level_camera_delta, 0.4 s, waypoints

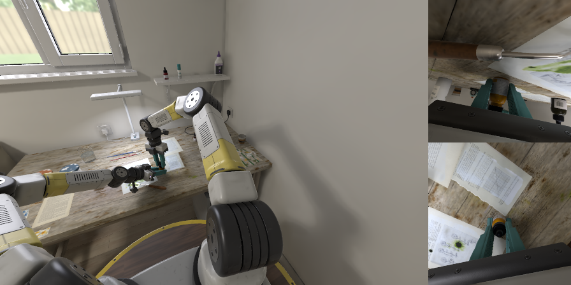R -306 596 705, 1 100 1, 95 0 -32, 26. L -306 643 704, 47 51 72, -84 0 55, 32. Camera 663, 0 54 84, 100 0 0

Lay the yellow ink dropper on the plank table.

R500496500499474500474 L500499500500500500490
